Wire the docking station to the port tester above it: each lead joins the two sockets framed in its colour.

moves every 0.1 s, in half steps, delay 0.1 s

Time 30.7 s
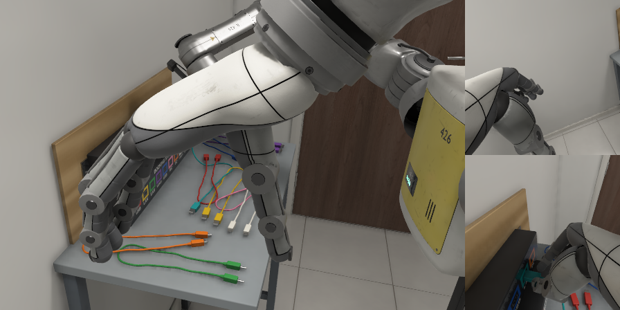C527 R466608522446582518529498596006t516535633i517565636m507549567r489547560e547534534 L495548311500600500600500491104t509510633i525388635m506387635r489387631e580531255

R545484479499518498500t499494501i499507500m500497505r500499505
R555496471498526497500t499495501i499506500m500498509r500499506
R562506467498532497500m500499505r500499506
R564516463498534497500t500499500m500500503r500499505e469496474
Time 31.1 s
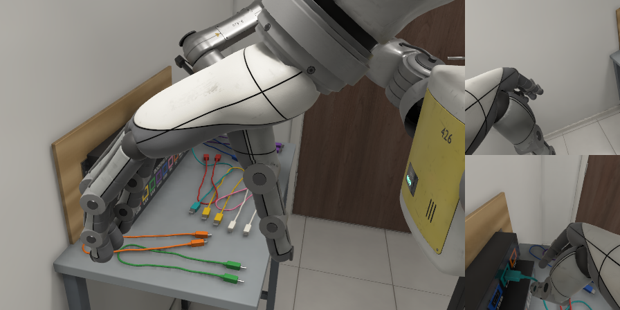C527 R476606517450583525543499590015t515529634i516573635m507547574r489545566e547532534 L495548311500600500600500491104t509510633i525388635m506387635r489387631e580531255

R566520462497536495500m500500502r501499504e464486465
R566524462497538495500e464480461
R563528469495538496500m500500502r500499502e466484462
R554532474495538496500m500500502e469494467
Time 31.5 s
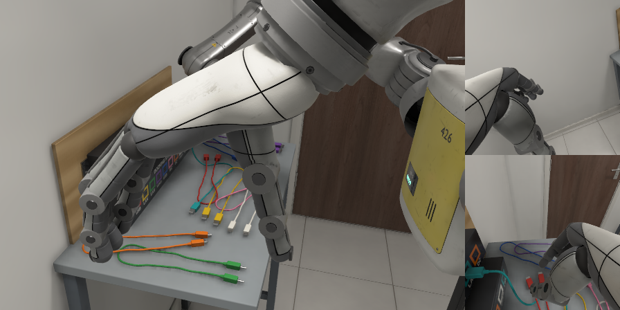C527 R489611510459584535564499577016t515528634i516574635m507547576r490544570e542530528 L495548311500600500600500491104t509510633i525388635m506387635r489387631e580531255

R541536483495538496500m500500502e471514477
R520544498495538496500m499500502
R497550515494538497500m499500502
R477554529495538499500m500501502
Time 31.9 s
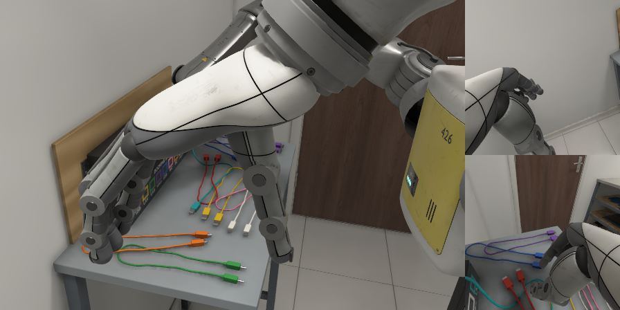C527 R496619507471586542582499557015t515528634i516574635m507546578r489543571e536532523 L495548311500600500600500491104t509510633i525388635m506387635r489387631e580531255

R468554537495536499500
R465552539496530500500
R466548538497524499500
R472540532498516501500
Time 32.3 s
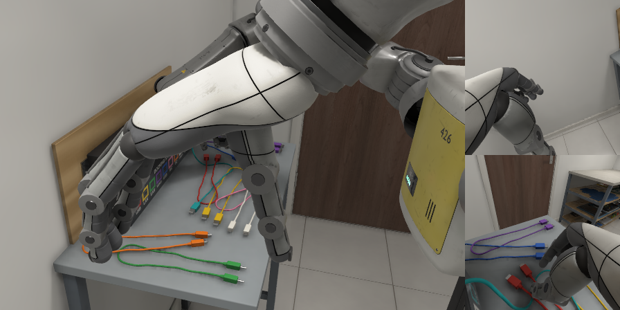C527 R490630515483588544593500536016t515528634i516574635m507547580r489543571e532542523 L495548311500600500600500491104t509510633i525388635m506387635r489387631e580531255

R479530524498508501500
R488518516
R493510508
hold
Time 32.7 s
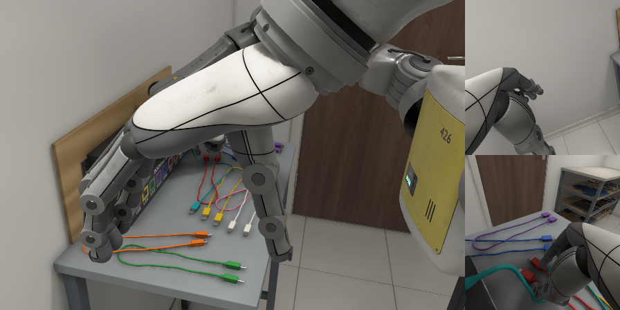C527 R486636519486588545595500530016t515528634i516574635m507547580r489543571e529548522 L495548311500600500600500491104t509510633i525388635m506387635r489387631e580531255

R501500502
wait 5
R501498502
hold
hold
R504502507
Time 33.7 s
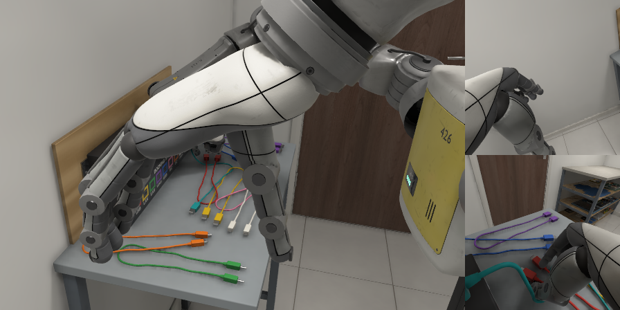C527 R485636520486588545595500531016t515528634i516574635m507547580r489543571e529548522 L495548311500600500600500491104t509510633i525388635m506387635r489387631e580531255

R504506511
R506512519
R507518524
R506520522
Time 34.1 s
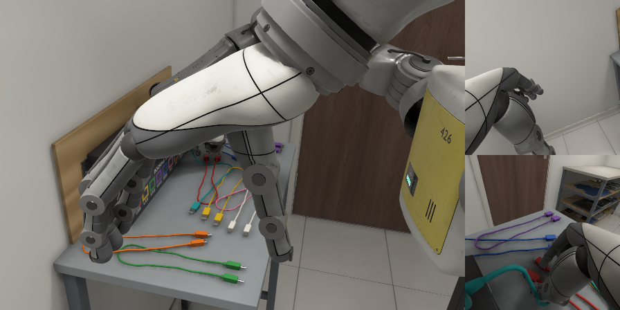C527 R486638522486588545595500531016t515528634i516574635m507547580r489543571e529549522 L495548311500600500600500491104t509510633i525388635m506387635r489387631e580531255

R504520514
R503520510
R501518506
R500514504
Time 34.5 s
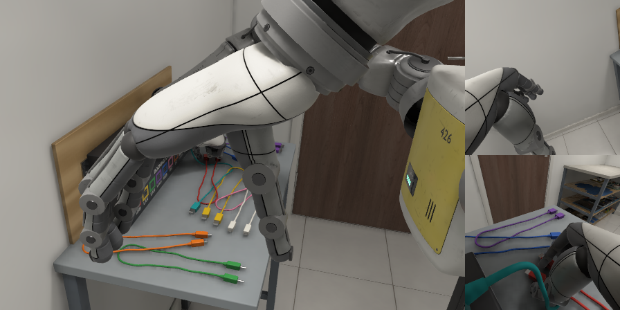C527 R486642525486588545595500531016t515528634i516573635m507547580r489543571e530551523 L495548311500600500600500491104t509510633i525388635m506387635r489387631e580531255

R500508504
R502506503
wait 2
R502504503t500498501
R502500503t500499501i500498500
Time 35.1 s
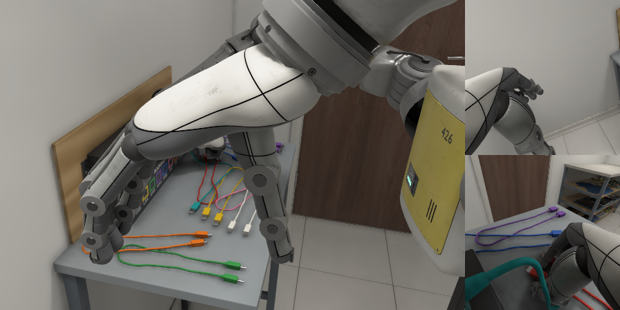C527 R486643525485588545595501531015t515529634i516573635m507547580r489543571e529552523 L495548311500600500600500491104t509510633i525388635m506387635r489387631e580531255

Rt500503501i500495500
Rt501504500
Rt501505500i500495500
Rt501506500i500495500
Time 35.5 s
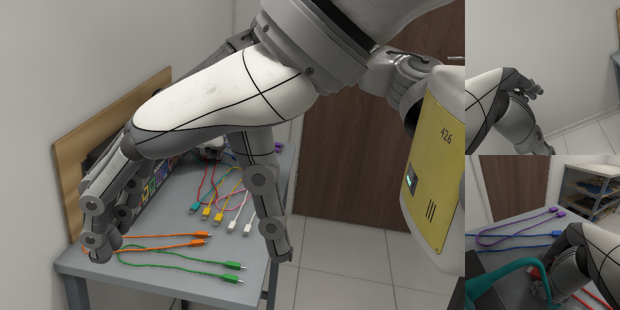C527 R485643525485588544595500531011t515531634i517569635m507547580r489543571e530552523 L495548311500600500600500491104t509510633i525388635m506387635r489387631e580531255

Ri501495500
Rt501505500i501495500
Rt500502499i500498499
Rt501512496i501489496m500500498r500500498
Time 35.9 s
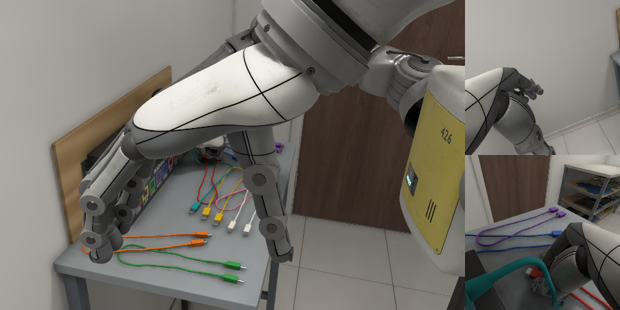C527 R485643525485588545595500531005t516535635i517565636m507547580r489543571e530552523 L495548311500600500600500491104t509510633i525388635m506387635r489387631e580531255

Rt502522492i503479492m500500496r500500497
R504500500t503529488i505473488r500500497
R504494500t502524491i504477490m500500497r500500497
R505488497t502521493i504480492m500500497r500500497
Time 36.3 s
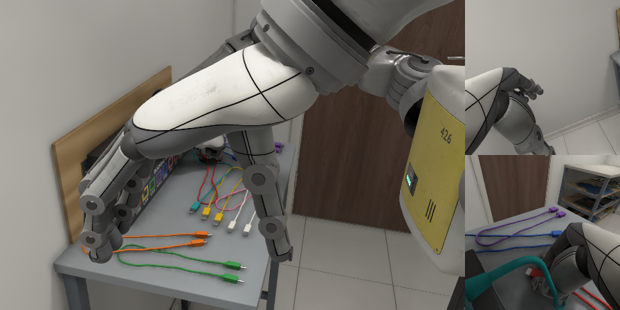C527 R486643525486588545595500531002t516537634i517563635m507548576r489543568e530552523 L495548311500600500600500491104t509510633i525388635m506387635r489387631e580531255

R504476491t501512497i502488496m500500497r500500497
R505466485t501512496i502489496m500500497r500501497
R505466485t500512496i500489496m500500497r500501497
R507474489t501512496m500500497r500501497
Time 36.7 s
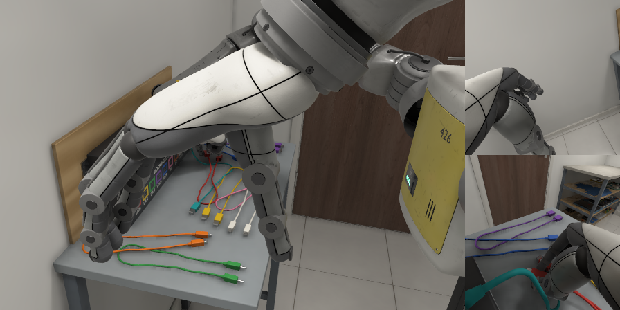C527 R486638523485588545595500531003t516536634i518563635m507548573r489544565e530550524 L495548311500600500600500491104t509510633i525388635m506387635r489387631e580531255

R506486494t501512497m500500497r500501497
Rt501512496m500500497
Rt501512496m500501497r500501498
Rt501512496r500502499
